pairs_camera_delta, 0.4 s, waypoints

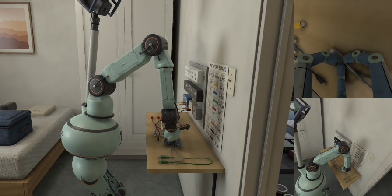R 155 261 1259, 18 69 70, -26 72 -64, 13, tips 0 -19 133, 13 2 133, -12 1 131. Base. Camera 1344, 1 -97 -23

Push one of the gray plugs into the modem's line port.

position x=+1 y=-10 z=-1 rotation rx=+0.2 ry=+0.0 rz=+0.2 grip=-13 thumb thumb_x=+0 thumb_y=+5 thumb_z=-2 index index_x=-7 index_y=+1 index_z=-4 middle middle_x=+6 middle_y=+2 middle_z=-2 | base forward=+0 left=+0 turn_left=+0.0
